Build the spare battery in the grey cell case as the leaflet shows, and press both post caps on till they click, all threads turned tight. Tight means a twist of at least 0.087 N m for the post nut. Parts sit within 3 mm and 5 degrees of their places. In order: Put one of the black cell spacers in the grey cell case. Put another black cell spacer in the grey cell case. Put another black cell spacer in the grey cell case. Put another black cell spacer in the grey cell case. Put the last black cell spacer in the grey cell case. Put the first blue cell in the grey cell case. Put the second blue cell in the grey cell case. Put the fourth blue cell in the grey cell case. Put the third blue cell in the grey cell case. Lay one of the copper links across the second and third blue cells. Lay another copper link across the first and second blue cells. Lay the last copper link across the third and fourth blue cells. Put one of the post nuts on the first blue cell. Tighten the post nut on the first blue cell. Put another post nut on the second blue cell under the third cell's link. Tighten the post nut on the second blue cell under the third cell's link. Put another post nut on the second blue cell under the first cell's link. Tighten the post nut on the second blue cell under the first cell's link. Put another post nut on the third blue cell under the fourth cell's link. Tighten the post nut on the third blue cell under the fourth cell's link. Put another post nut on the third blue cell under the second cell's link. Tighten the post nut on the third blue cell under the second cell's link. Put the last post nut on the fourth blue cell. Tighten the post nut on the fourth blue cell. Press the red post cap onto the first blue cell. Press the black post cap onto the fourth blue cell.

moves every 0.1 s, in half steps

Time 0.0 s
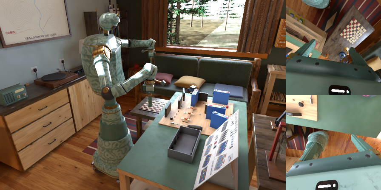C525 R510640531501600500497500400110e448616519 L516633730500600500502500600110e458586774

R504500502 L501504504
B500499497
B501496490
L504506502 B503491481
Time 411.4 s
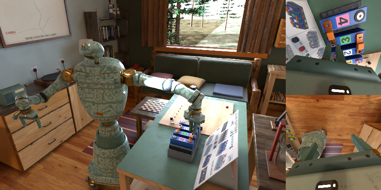C525 R298691537501600508401500516110e293661602 L570666480501600501436500577016e544618549

L497516506500486500500
hold
L499502504
L499500504498500500484
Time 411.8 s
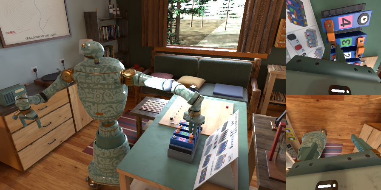C525 R298691537501600508401500516110e293661602 L570668480501600501431500573016e544619550

hold
hold
hold
L497500506502508500500
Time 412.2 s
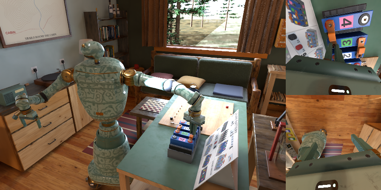C525 R298691536501600508401500516110e293661602 L570668479501600501431501572009e545619550

L497500506502546500500
L497500506500588500500
L497500506500608500500
L497500506500612500500
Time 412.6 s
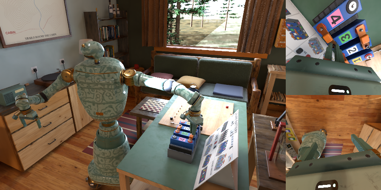C525 R298691536501600508401500516110e293661602 L570668479502600500476500597009e545619550

L497500506500612500500
L497500506500612502500
L498500504500612500500
L498500504500614500500
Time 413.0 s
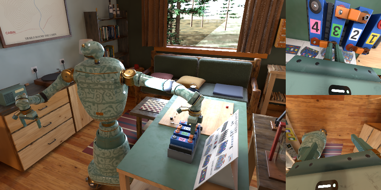C525 R298691536501600508401500516110e293661602 L570668479501600500553500585009e545620551

L498500504500614500500
L498500504500612500500
L498500504498612500500
L496500503498614500500e490504483
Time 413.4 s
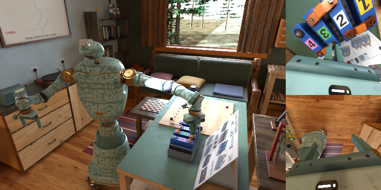C525 R298691536501600508401500516110e293661602 L570669480500600499598500518009e545621550

L496500503498610500500
L496500503500612500500
L496498503500612500500
L496498503500612500500
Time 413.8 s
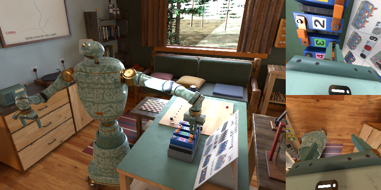C525 R298691536501600508401500516110e293661602 L570669479499600499581500441009e544621550

L495498505498610500500
L495498505498612500500
L495498507500612500500
L495498507500612500500
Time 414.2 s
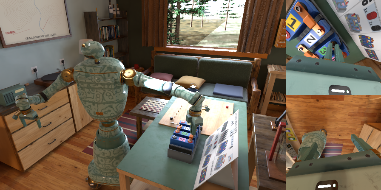C525 R298691536501600508401500516110e293661602 L570669479499600500512500401009e544623549

L495500507500610500500
L495500507500612500500e489504478
L495500507500614500500
L495500507500612500500
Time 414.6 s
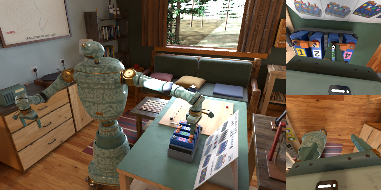C525 R298691536501600508401500516110e293661602 L570669479499600501437500422009e543623548

L497500508500612500500
L497500508500604500500
L497500508500568500500
R499502504 L497500508500524500510
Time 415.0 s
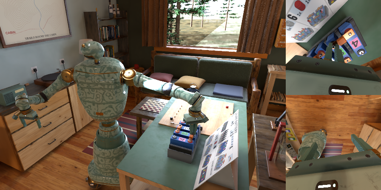C525 R298691536501600508401500516110e293661602 L570669479500600501402500480009e543624548

L497498508500504502503
hold
hold
hold
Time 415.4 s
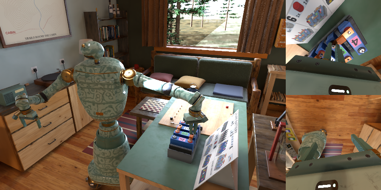C525 R298691536501600508401500516110e293662602 L570668480499600501402500482012e543624548

hold
hold
L497490506
L497482506500492500500
L499486506500456500500
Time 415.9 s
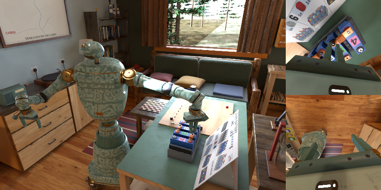C525 R298691536501600508401500516110e293662602 L570666480499600501403500477012e543623548

L499496506500414500504
L499500504500392500500
L498500504500388500500
L498500504500388502500
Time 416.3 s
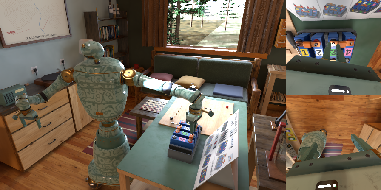C525 R298691536501600508401500516110e293662602 L570666479499600501446500416016e543622548

L497500506500386502500
L497502506500388500500
L498502504500390500500
L499500504500388500500
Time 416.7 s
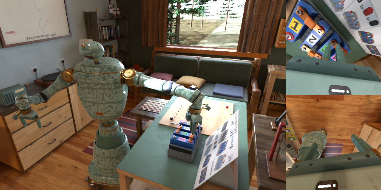C525 R298691536501600508401500516110e293662602 L570666479499600500524500403016e544622549

L499502504500394502500
L499512506500426502500
L499522506500462500500
L499518504
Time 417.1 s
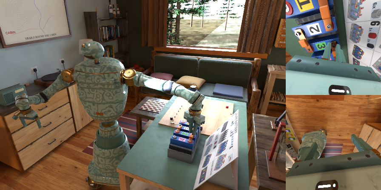C525 R298691537501600508401500516110e293661602 L570668480499600499565500424016e544621550

hold
hold
L497500506500500500484
hold
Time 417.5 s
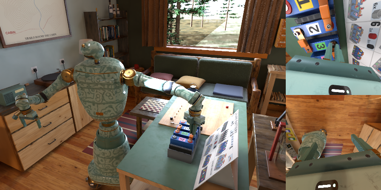C525 R298691536501600508401500516110e293661602 L570669479499600499565500424009e544622550

hold
hold
L497502506500508502500
L497502506500546500500
L497502506500588500500
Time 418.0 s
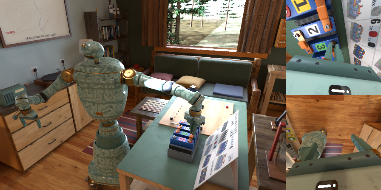C525 R298691536501600508401500516110e293661602 L570669479499600499554500416009e544622550

L497502506500610500500
L497502506500614500500
L497502506498612500500e488504480
L497502506498608500500
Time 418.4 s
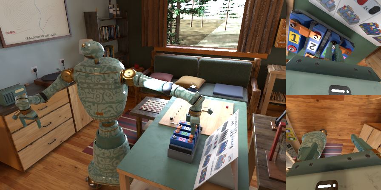C525 R298691536501600508401500516110e293661602 L570669480499600501477500403009e544623549

L497502506500588500500
L497500506500564500500
L497500506500548500500
L497500506498542500500
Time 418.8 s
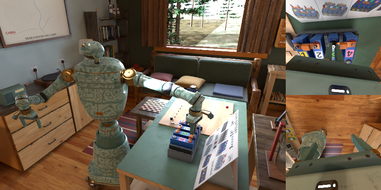C525 R298691536501600508401500516110e293661602 L570669480499600501432500427009e543623548

L497500506498538500500
L497500506500536500500
L498500504500532500500
L498500504500530500500
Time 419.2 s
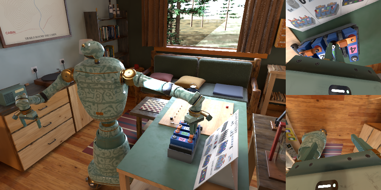C525 R298691536501600508401500516110e293661602 L570669480499600502416500446009e543624548

L497500506500526500500
L497500506498522502500
L497500506498518502500
L498500504500514500500
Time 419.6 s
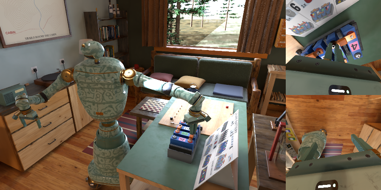C525 R298691536501600508401500516110e293661602 L570669480499600501408500461009e543624548

L498500504500512500500
L498500504500510500500
hold
hold
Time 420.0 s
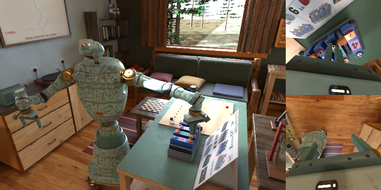C525 R298691537501600508401500516110e293661602 L570669480499600502406500466009e543624547

L498500504498502500510
L498500504498500500504
hold
hold
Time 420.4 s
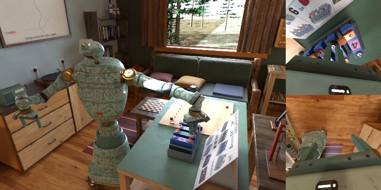C525 R298691537501600508401500516110e293661602 L570668480500600502406500467013e543624548

L497498506
L499480508
L501462510498498500517
L506460515498490500500
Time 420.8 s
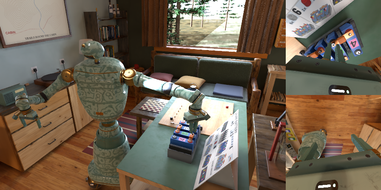C525 R298691536501600508401500516110e293661602 L570664480500600501406500466014e543623548

L514468520500482500500
L526482532500468500500
L537492545498452500500
L547496558498440500500
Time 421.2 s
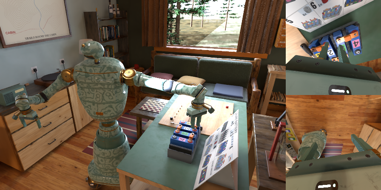C525 R298691536501600508401500516110e293661602 L575660485500600500416500446030e546620552

L554496565498432502500
L552498563500432500500
L547498556500438500500
L537500545500452500500
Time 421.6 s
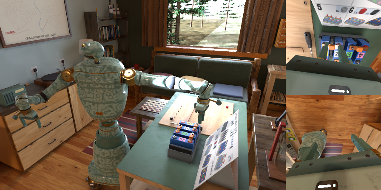C525 R298691536501600508401500516110e293661602 L586659497500600500451500413030e549616561

L526500536500468500500
L511500522500484500500
hold
L497502506500500498500
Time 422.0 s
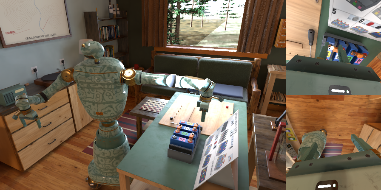C525 R298691537501600508401500516110e293661602 L590658501500600500464500407030e550615563

hold
hold
hold
B497502499
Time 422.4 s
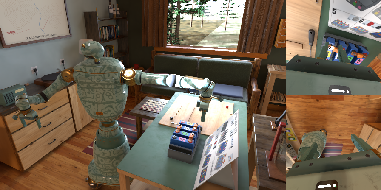C525 R298691536501600508401500516110e293661602 L590658501501600500464500407030e550614564

B492505497
B487509495
B482513493
B476517492
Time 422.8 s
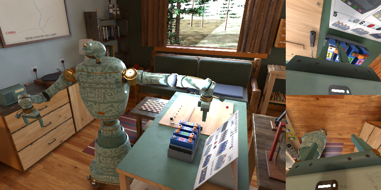C525 R301691542501600509401500517110e297661609 L593658503501600500463501407030e554614567

L498504512 B471521490
L499506510 B467524488
B463526487
L497506510 B460528486
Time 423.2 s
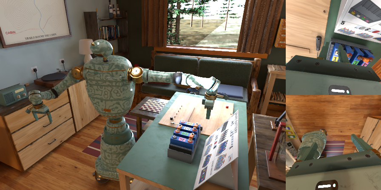C525 R310691558501600508402500520110e309661626 L601658509501600500460500408030e564613575

B457531484
B456532484
B455532484
B455532484
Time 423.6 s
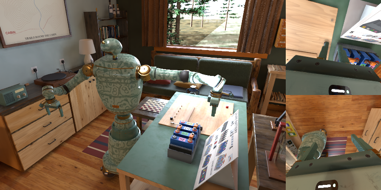C525 R324691579502600508403500525110e325661646 L612659517501600500456500410030e578613585

B454533483
B456531484
B458530485
B462527486
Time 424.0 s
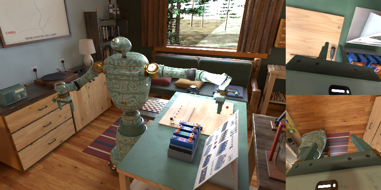C525 R339691600502600508404500529110e343661667 L623658524501600500452500413030e593613593

B463525488
B466522491
L520528484 B472520491
L507518481 B475518489
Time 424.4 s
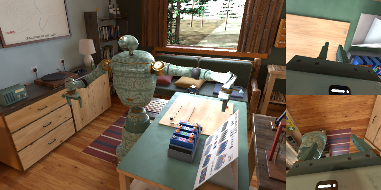C525 R353689614501600508405499532110e356661678 L635660531499600500449500414030e602616596

L478486495 B482512492
L478484499498500498500 B489506495
B496503499
hold
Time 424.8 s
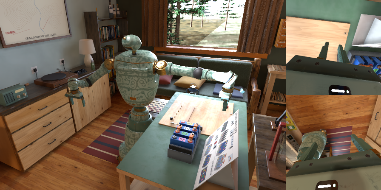C525 R354691621503600508406500534110e362662684 L635658532501600499447500415030e606616598

hold
L494498503
hold
hold
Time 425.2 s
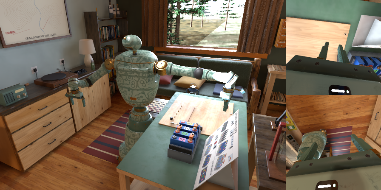C525 R354691620503600508406500534110e362662684 L635658532501600499448500415030e606616598

hold
hold
hold
hold
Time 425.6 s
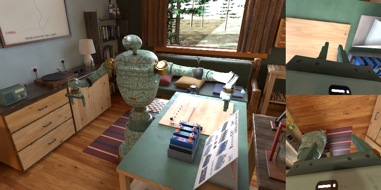C525 R354691620503600508406500534110e362662684 L635658531500600499448500415030e606616598

hold
hold
hold
Le497508496
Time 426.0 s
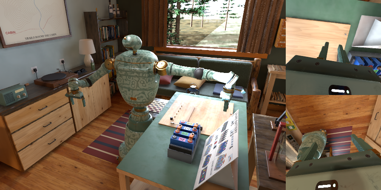C525 R354691620503600508406500534110e362662684 L635658531500600499448500415030e606616598

L500500500
Le495516495
Le495518493
Le493520491
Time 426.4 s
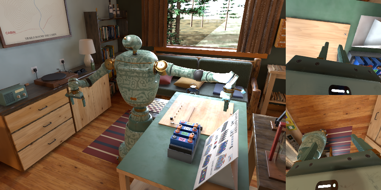C525 R355691620503600508406500534110e362662684 L635658531500600499448499415030e606619596

Le491522491
hold
hold
hold
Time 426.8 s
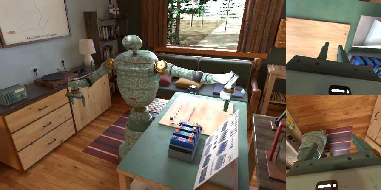C525 R355691620503600508406500534110e362662684 L635658531500600499448499415030e604622595

L507508511500496500500
L516514520500490500500
L519516527500488500500
L515516524500488500500e516484530
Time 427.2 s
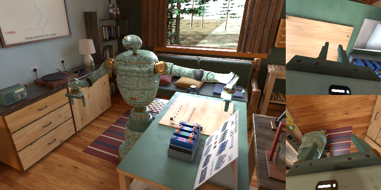C525 R355691620503600508406500534110e362662684 L639661536500600500454500411030e607620599

L515516526500486500500e511508524
L520520531500484500500e506534519
L526522534500482500500e502540516
L526520534500482500500e500536514
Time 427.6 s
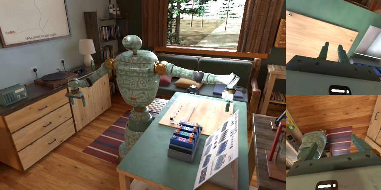C525 R354691620503600508406500534110e362662684 L643665542500600499465499406030e609625604

L529524538500480498500e502534516
L543536558500470498500
L560548580500458500500
L567556591502454500500
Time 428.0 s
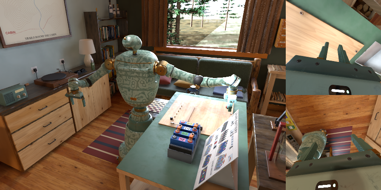C525 R355691620503600508406500534110e362662684 L653672556500600499489499401030e609635609

L569558592502452500500
L567558589502452500500
L565556589502454500500
L564556585502456498500
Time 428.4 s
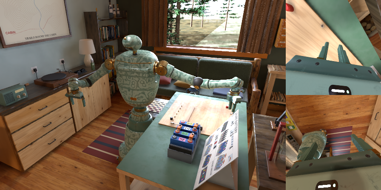C525 R355691620503600508406500534110e362662684 L667684575499600500522500403030e609641616

L557554576502460498500
L541548554500470498500
L526540532500482498500
L512524514
